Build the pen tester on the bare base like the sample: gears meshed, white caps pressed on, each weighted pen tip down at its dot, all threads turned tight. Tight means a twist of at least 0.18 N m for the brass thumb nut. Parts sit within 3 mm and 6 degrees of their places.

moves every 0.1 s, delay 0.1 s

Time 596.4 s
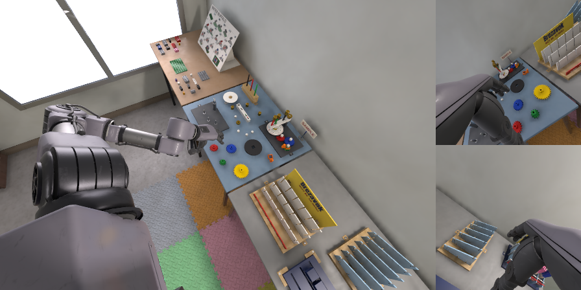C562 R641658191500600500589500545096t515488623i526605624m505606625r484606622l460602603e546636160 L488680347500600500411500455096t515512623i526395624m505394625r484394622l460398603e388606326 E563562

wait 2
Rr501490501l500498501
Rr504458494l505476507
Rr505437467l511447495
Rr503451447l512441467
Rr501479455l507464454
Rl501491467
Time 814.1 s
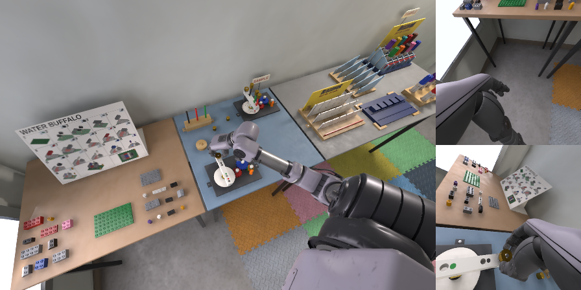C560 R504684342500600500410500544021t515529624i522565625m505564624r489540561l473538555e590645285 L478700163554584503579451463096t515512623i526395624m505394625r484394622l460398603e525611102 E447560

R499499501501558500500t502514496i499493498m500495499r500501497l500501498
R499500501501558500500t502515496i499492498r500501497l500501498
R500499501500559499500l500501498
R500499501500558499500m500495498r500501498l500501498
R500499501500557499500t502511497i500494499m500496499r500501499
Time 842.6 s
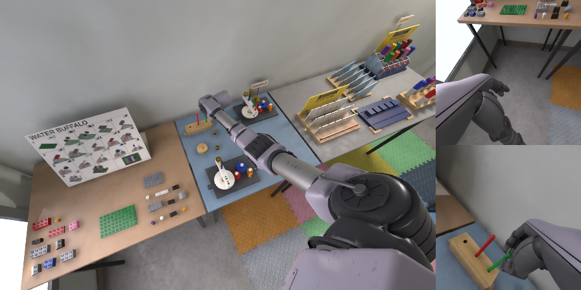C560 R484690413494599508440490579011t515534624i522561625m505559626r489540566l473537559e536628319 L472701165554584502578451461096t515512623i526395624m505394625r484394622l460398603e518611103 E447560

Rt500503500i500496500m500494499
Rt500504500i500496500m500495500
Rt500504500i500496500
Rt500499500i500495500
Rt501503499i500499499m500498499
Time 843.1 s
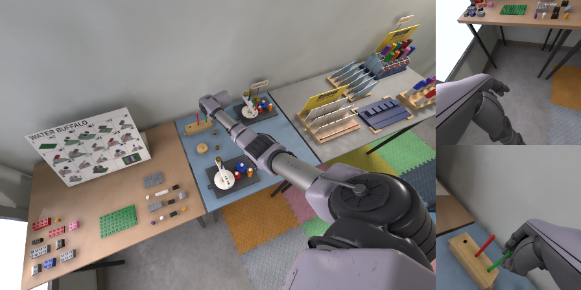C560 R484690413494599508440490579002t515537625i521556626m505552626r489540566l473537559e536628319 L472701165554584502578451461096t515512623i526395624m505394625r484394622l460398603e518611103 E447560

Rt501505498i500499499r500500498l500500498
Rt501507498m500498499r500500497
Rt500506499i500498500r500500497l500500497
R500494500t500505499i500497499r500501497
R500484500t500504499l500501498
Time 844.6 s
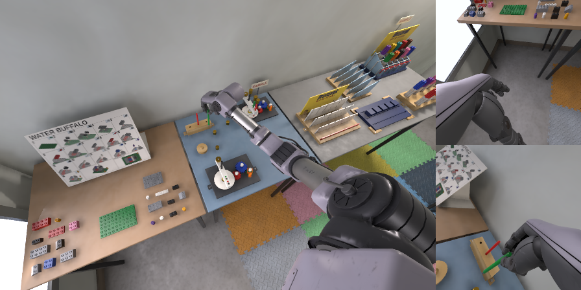C560 R490672396491599508418489556001t515537624i521556625m505552625r489541561l473538555e565635315 L472701165554584502578451461096t515512623i526395624m505394625r484394622l460398603e518611103 E447560

R516491468500480501500
R516492468500480501500
R515492467499480501500
R515492468499480500500
R515492468499480500500
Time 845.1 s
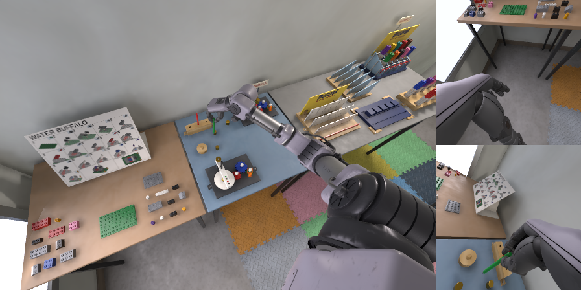C560 R498668379489599504404488525001t515537624i521556625m505552625r489541561l473538555e586627317 L472701165554584502578451461096t515512623i526395624m505394625r484394622l460398603e518611103 E447560

R515493468499480501500
R515494469499481501500
R515494469500481501500
R514494468500481501500
R514494467499480501500
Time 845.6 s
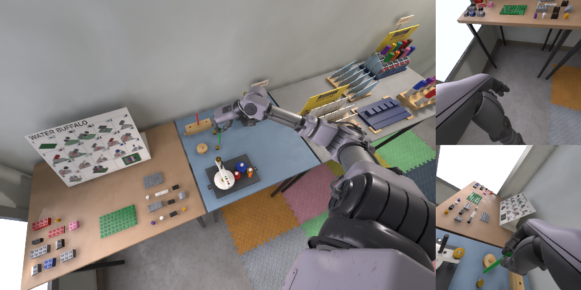C560 R505664363487599501401487491001t515537624i521556625m505552625r489541561l473538555e602611321 L472701165554584502578451461096t515512623i526395624m505394625r484394622l460398603e518611103 E447560

R514494468499481501500
R512495468499481500500
R511496467500480500500
R510496466500480501500
R508497466499481501500
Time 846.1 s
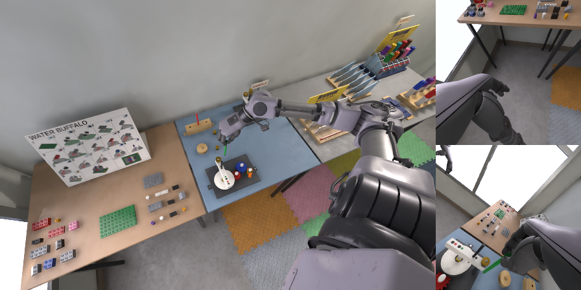C560 R511662345487599496410487458001t515537624i521556625m505552625r489541561l473538555e608593326 L472701165554584502578451461096t515512623i526395624m505394625r484394622l460398603e518611103 E447560

R506498466499481500500
R502501464499481501500
R499503464500481501500
R496505468499482500500
R494507474499484500500
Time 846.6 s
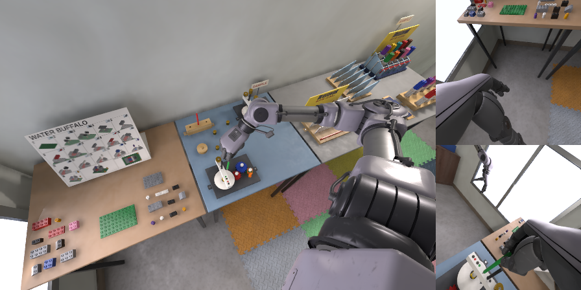C560 R513662327488599492429486431001t515537624i521556625m505552625r489541561l473538555e607604322 L473701165554584502578451461096t515512623i526395624m505394625r484394622l460398603e518611103 E447560

R493507482500489500500t499504499
R496504491500495500500
hold
hold
hold
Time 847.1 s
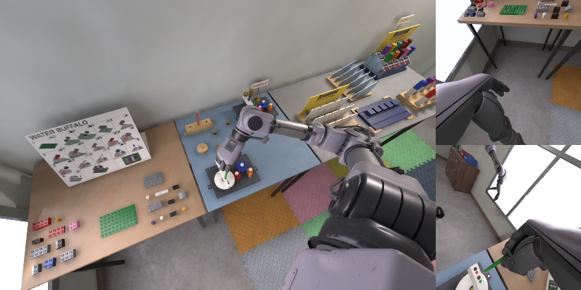C560 R511664320489599490439485422001t514537624i521555625m505552625r489541561l473538555e603616317 L473701165554584502578451461096t515512623i526395624m505394625r484394622l460398603e518611103 E447560

R504500504
R507499507
R506499506
hold
hold
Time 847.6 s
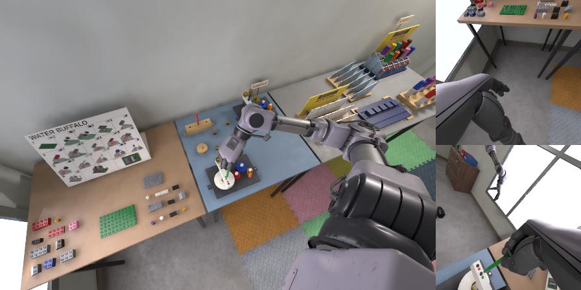C560 R513664322489599490439485422001t514537624i521555625m505552625r489541561l473538555e605611319 L473701165554584502578451461096t515512623i526395624m505394625r484394622l460398603e518611103 E447560

hold
R496502496503500497500
R493505494505500494500
R494510496501500496500
R500512504496500501500
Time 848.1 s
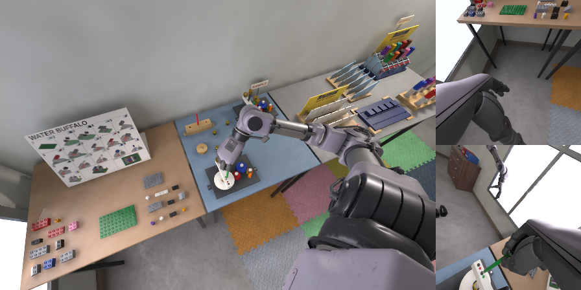C560 R511665321494600493439491422001t514537624i521555625m505552625r489541561l473538555e600621314 L472701165554584502578451461096t515512623i526395624m505394625r484394622l460398603e518611103 E447560

R506511512490500504500t501505499i500498500
R507509516486500506500
R506507517484500507500
R506507516484500507500
R505507512488500505500
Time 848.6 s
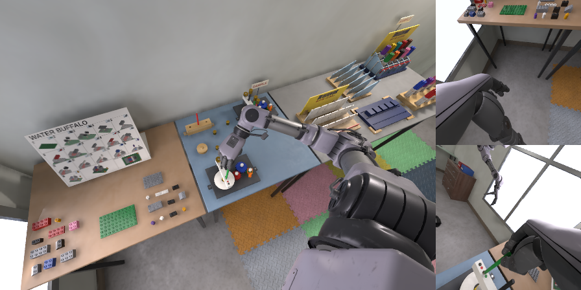C560 R513670326485595473440469426001t515538625i521556626m505552625r489541561l473538555e598621316 L472701165554584502578451461096t515512623i526395624m505394625r484394622l460398603e518611103 E447560

R503507507493500503500
R500506500499500500500
R498504495505500498500
R496502490511500495500
R495500486515500493500
